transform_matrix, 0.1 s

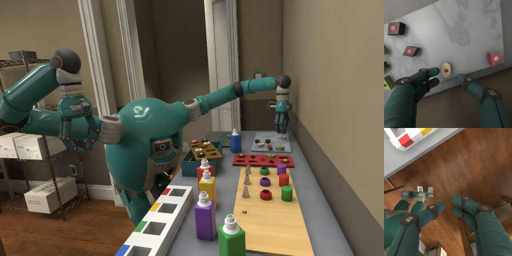R 332 -410 196, 0 0 -100, 11 -99 0, 12, tips 0 -15 145, 12 14 146, -12 14 147. L 490 481 60, 0 0 -100, -9 100 0, 32, tips 0 25 146, 12 -24 146, -12 -24 147. Base. Camera 1017 -602 378, -72 65 -23, 68 73 -9
right matrix: 0.994 0.105 0.004 0.332 0.105 -0.994 -0.002 -0.410 0.004 0.002 -1.000 0.196; gripper: 0.012; thumb: 0.000 -0.015 0.145; index: 0.012 0.014 0.146; middle: -0.012 0.014 0.147
left matrix: -0.996 -0.094 0.004 0.490 -0.094 0.996 -0.003 0.481 -0.004 -0.004 -1.000 0.060; gripper: 0.032; thumb: 0.000 0.025 0.146; index: 0.012 -0.024 0.146; middle: -0.012 -0.024 0.147
base: 0.000 0.000 0.000

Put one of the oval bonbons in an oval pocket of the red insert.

left matrix: -0.996 -0.089 0.008 0.490 -0.089 0.996 -0.001 0.479 -0.008 -0.002 -1.000 0.057; thumb: 0.000 0.025 0.145; index: 0.012 -0.023 0.146
